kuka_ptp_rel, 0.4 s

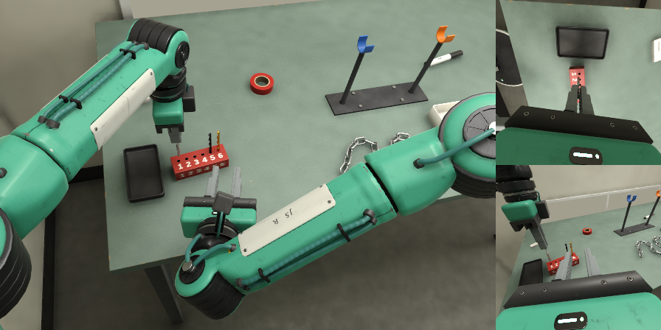R joints 96 -6 -119 95 30 -105 121, 636 64 159, 92 -31 -24, -30 -95 10, 26. L joints 93 17 -101 54 100 -83 120, 767 135 126, -2 -2 -100, 99 -13 -1, 5. Torso joints 651. Camera 303 147 715, 52 -19 -83, -25 -97 6

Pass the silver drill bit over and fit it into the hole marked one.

R: PTP_REL {A1 0.02, A2 0.09, A3 0.01, A4 0.09, A5 -0.02, A6 0.00, A7 -0.01}
L: PTP_REL {A1 -0.52, A2 -0.02, A3 -0.06, A4 -0.12, A5 -0.45, A6 0.49, A7 -0.09}
L: GRIP(0.2)
